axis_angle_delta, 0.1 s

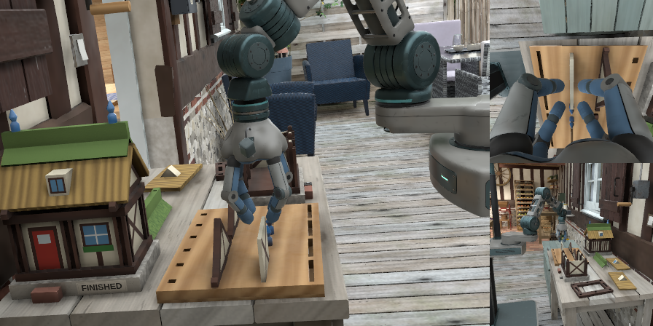R 510 178 131, 0 -1 -100, 67 -75 1, 38, tips 0 -29 157, 28 0 157, 0 29 157, -29 0 157. Base. Camera 459 1105 460, 7 -96 -25, -99 -5 -10

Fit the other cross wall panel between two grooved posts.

position: 0.0 0.2 -0.6; rotation: 0.88 -0.44 0.16 0.4; gripper: 3.9; thumb: 0.0 0.0 0.0; index: 0.0 0.0 0.0; middle: 0.0 0.0 0.0; ring: 0.0 0.0 0.0
base: 0.0 0.0 0.0
